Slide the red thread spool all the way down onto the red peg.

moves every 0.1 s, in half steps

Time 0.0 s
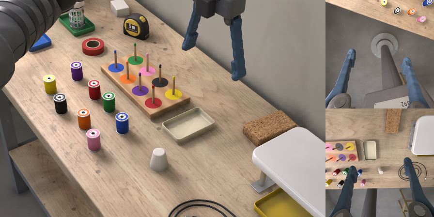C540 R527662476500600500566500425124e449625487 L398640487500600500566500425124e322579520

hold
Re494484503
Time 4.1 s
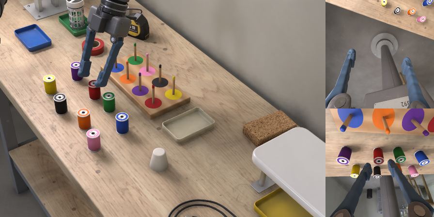C540 R459703513469589467574500432044e429598488 L398640487500600500566500425124e322579520

R500558500
R500544500e497538507
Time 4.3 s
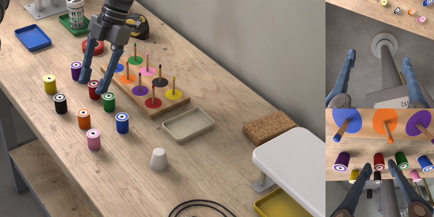C540 R459708513469589466574500432044e429602489 L398640487500600500566500425124e322579520

R500526500e494524503
hold
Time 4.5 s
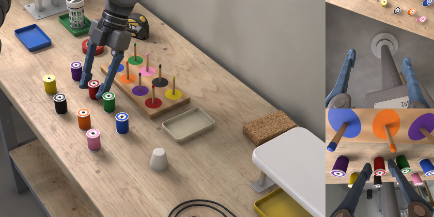C540 R459711513469589466574500432044e428605490 L398640487500600500566500425124e322579520

hold
R500500500500500500460
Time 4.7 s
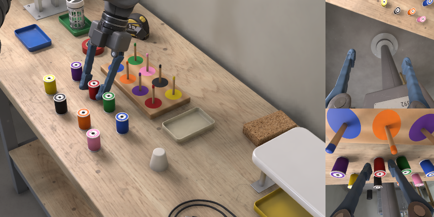C540 R459712513469589467574500432044e428605490 L398640487500600500566500425124e322579520

R500500500500500500460
R500500500500500500460
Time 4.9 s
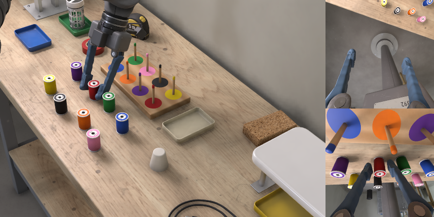C540 R459712513469589467574500432030e428605490 L398640487500600500566500425124e322579520

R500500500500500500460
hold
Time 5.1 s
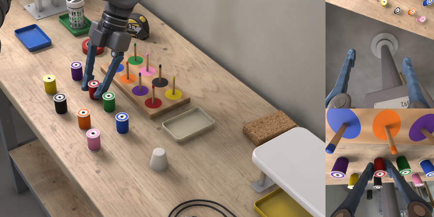C540 R459712513469589467574500432027e428605490 L398640487500600500566500425124e322579520

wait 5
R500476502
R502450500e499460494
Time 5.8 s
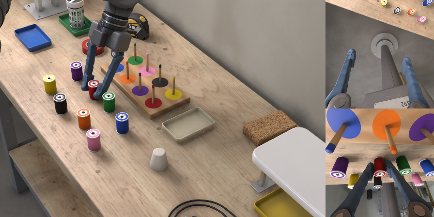C540 R459711513469589467574500432027e428605490 L398640487500600500566500425124e322579520

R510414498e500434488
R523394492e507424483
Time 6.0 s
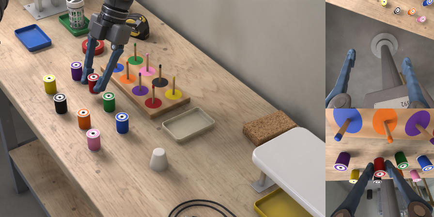C540 R460705513470589467574500432028e428600489 L398640487500600500566500425124e322579520

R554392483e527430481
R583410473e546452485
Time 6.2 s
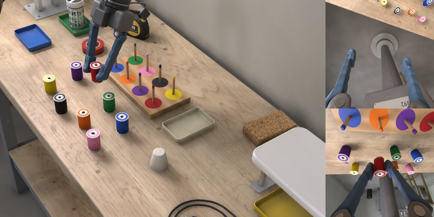C540 R463695512470590467574500432029e429593487 L398640487500600500566500425124e322579520

R610442464e562488492
R623470460e570514497
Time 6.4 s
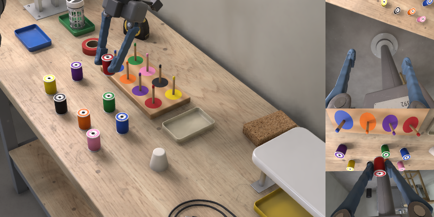C540 R472689510469589467573500432027e434591486 L398640487500600500566500425124e322579520

R623490460e573532498
R614500464e568536497
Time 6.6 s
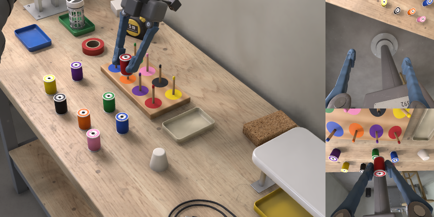C540 R482687506469589467573500432027e440593486 L398640487500600500566500425124e321579520

R590504469e556530495
R565504477e538526498
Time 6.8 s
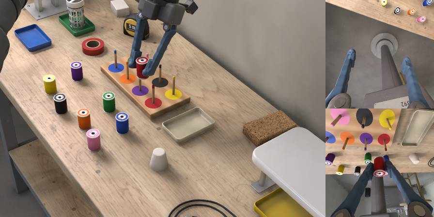C540 R491688503469589467573500432027e446596486 L398640487500600500566500425124e321579520

R537502488e518516499
hold
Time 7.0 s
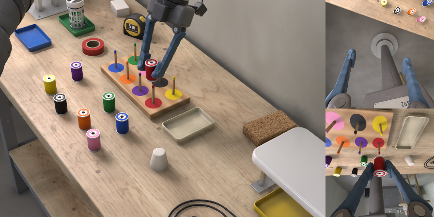C540 R495688502469589467573500432027e448598485 L398640487500600500566500425124e321579520

hold
hold
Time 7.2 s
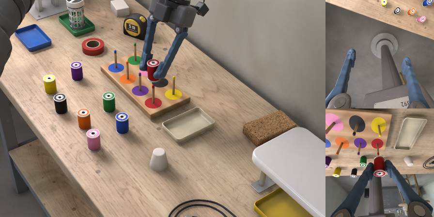C540 R496688502469589467574500432027e448598485 L398640487500600500566500425124e322579520

R500510500502500502500
R500522498505500503500
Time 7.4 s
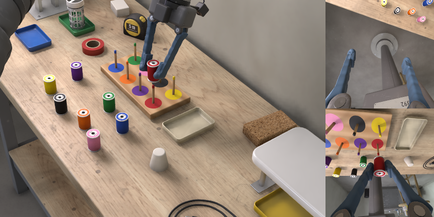C540 R496689502469589467574501432027e448598485 L398640487500600500566500425124e322579520

R500528498
R500528500
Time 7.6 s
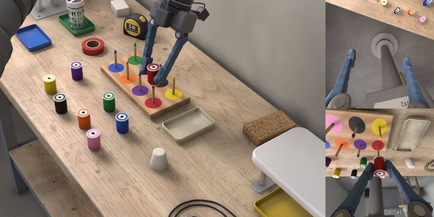C540 R496691502468589468574502432027e449600486 L398640487500600500566500425124e322579520

R500526500
R500528500e499524504
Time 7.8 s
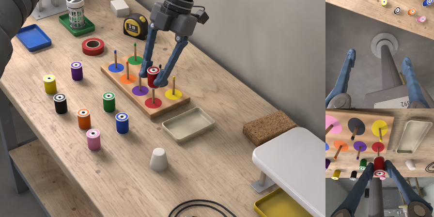C540 R496693502468589468574502432027e449601486 L398640487500600500566500425124e322579520

R500536500e495536507
R500546500e499544506
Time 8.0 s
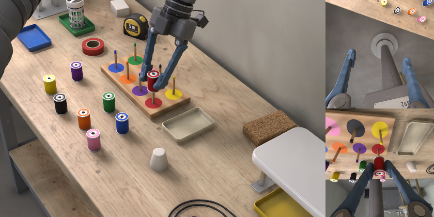C540 R496696502468589468574502432027e449604486 L398640487500600500566500425124e322579520

R500552500
R500554500
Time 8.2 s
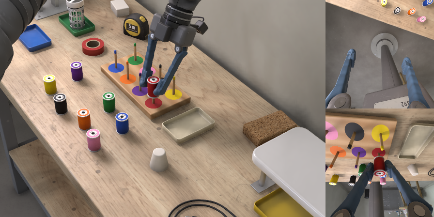C540 R496701502468589468574502432027e449608487 L398640487500600500566500425124e322579520

R500546500
R500534500502500500500
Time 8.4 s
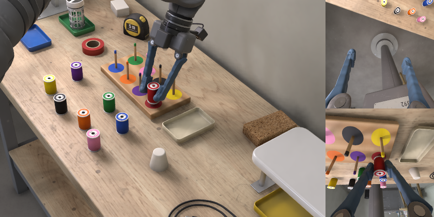C540 R495705502468589468574502432027e450611487 L398640487500600500566500425124e322579520

R500520500
hold
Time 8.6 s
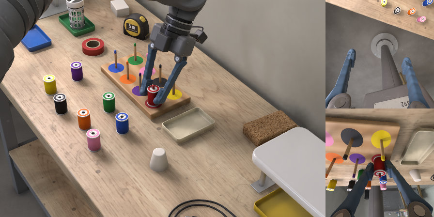C540 R496706502468589469574503432027e450612487 L398640487500600500566500425124e322579520

hold
hold
R500502500500500500522
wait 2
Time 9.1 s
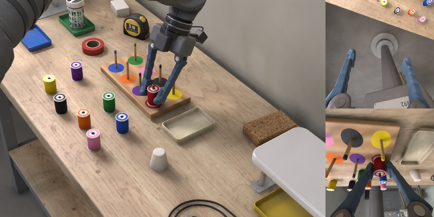C540 R496706502468589469573503432027e450612487 L398640487500600500566500425124e322579520

hold
hold
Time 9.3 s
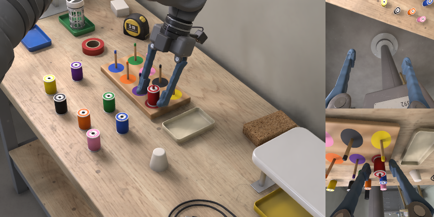C540 R496707502468589469574503432049e450612487 L398640487500600500566500425124e322579520

hold
R500492500
R500476500
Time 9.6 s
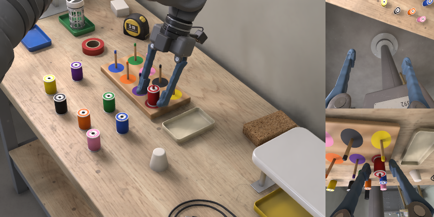C540 R496706502468589469574503432049e450612487 L398640487500600500566500425124e322579520

R500452500
R500424500
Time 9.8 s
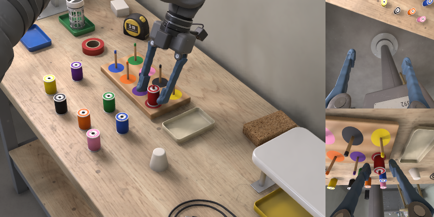C540 R496703502468589469574503432049e449610487 L398640487500600500566500425124e322579520

R493406497e485432494
R482396489
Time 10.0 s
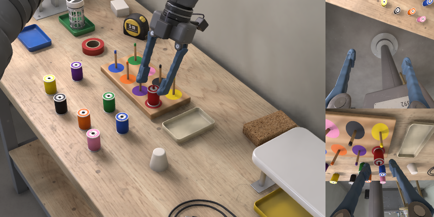C540 R495696502468590469573503432049e447605487 L398640487500600500566500425124e322579520

R468402477498500502540
R454414467498500502540
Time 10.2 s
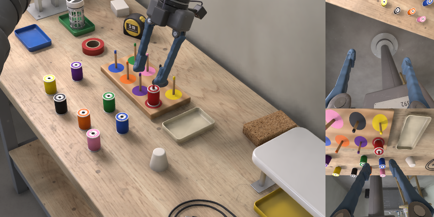C540 R493687500468590469574503432049e444598486 L398640487500600500566500425124e322579520

R452434465498500502540
R459452470498500500540
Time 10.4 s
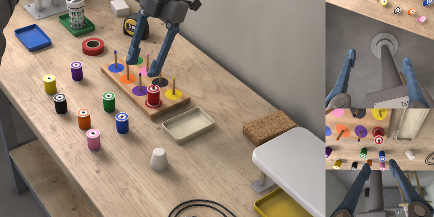C540 R489680497468590470573503432050e438592486 L398640487500600500566500425124e322579520

R470470478498500500540
R486486488498500500540
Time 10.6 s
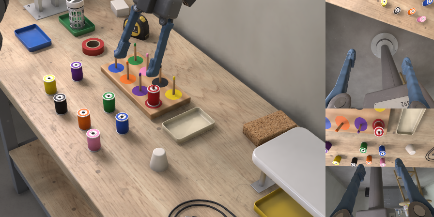C540 R486677495468590469573503432089e435589486 L398640487500600500566500425124e322579520

R495496495498500502534
Re506494497
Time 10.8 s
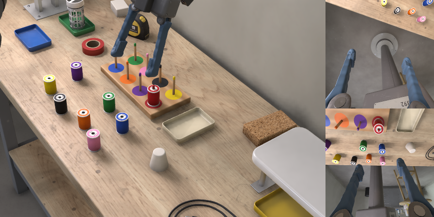C540 R485677494468590469573503432095e434589486 L398640487500600500566500425124e322579520

hold
R498500500500500500500
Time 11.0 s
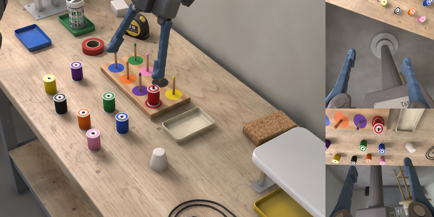C540 R485677494467589469573503432123e434589485 L398640487500600500566500425124e322579520

hold
hold
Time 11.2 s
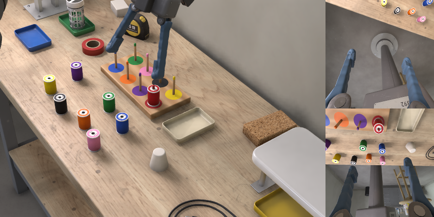C540 R485677494467589469573503432123e434589485 L398640487500600500566500425124e322579520

hold
hold
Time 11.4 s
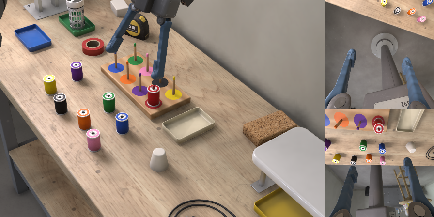C540 R485677494468589469573503432123e434588485 L398640487500600500566500425124e322579520

hold
hold
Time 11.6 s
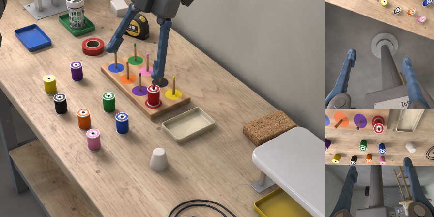C540 R485677494468589469573503432123e434588485 L398640487500600500566500425124e322579520

hold
hold
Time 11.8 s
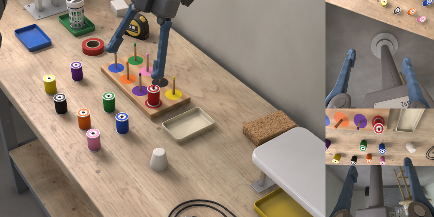C540 R485677494468589469573503432123e434589485 L398640487500600500566500425124e322579520

hold
hold
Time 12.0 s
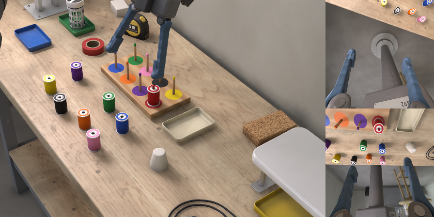C540 R485677494468589469573503432123e434589485 L398640487500600500566500425124e322579520

done
